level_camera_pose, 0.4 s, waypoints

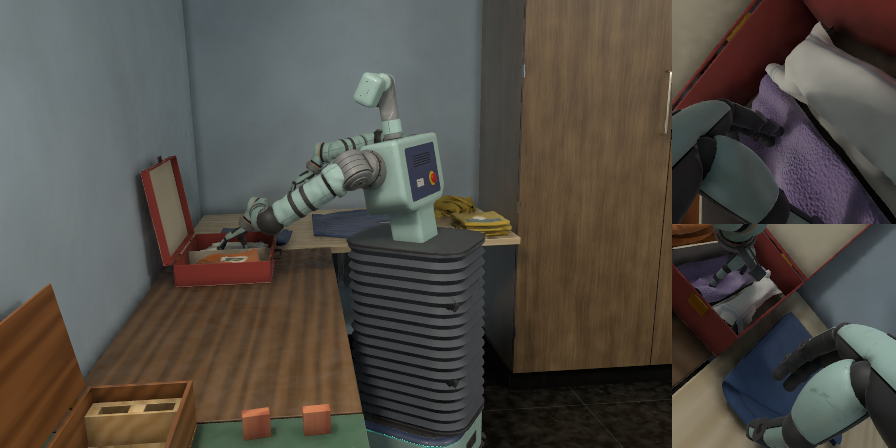R -148 442 2324, 1 100 -1, -99 0 -13, 36, tips 13 15 105, 17 64 106, 3 64 105. L -395 608 2139, -2 100 1, 100 2 9, 81, tips 14 11 103, 18 -89 104, 3 -90 105. Base. Camera 625, -1 23 97, 100 3 0
R463611831501600499401500487036t500500500i500500500m500500500 L401652785498600501600502509081t500500500i500500500m500500500 B500500500

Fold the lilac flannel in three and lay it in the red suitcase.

R463611831501600500401500488037 L402652783497600500600503509081t498498500m500501500
